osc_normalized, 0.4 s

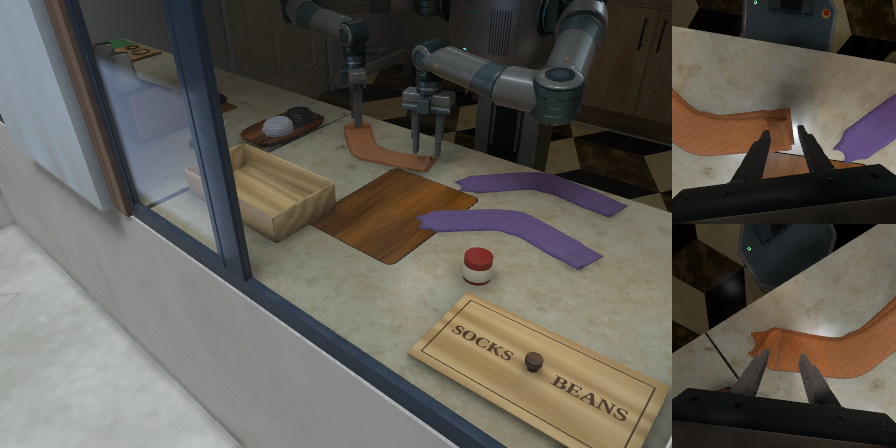R 407 -266 48, 0 0 -100, 64 77 0, 56. L 454 31 47, 0 0 -100, -28 96 0, 50. Base. Camera 1573 797 726, -58 -59 -56, -68 73 -6

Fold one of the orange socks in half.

[0.000, -0.002, -0.149, 0.000, 0.000, 0.000, 0.13, 0.002, 0.003, -0.152, 0.000, 0.000, 0.000, 0.22, 0.000, 0.000, 0.000]
